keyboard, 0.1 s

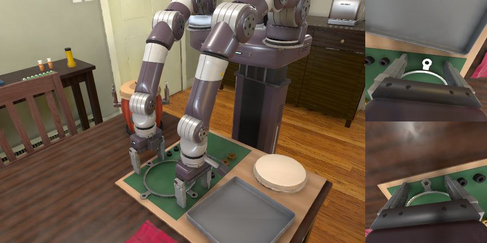R -130 574 697, 0 100 0, 72 0 70, 91. L 17 574 555, 0 100 0, -72 0 -70, 92. Base. Camera 597, -1 51 86, 100 3 0

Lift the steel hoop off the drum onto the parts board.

R> r6 L> r6 s1 x1
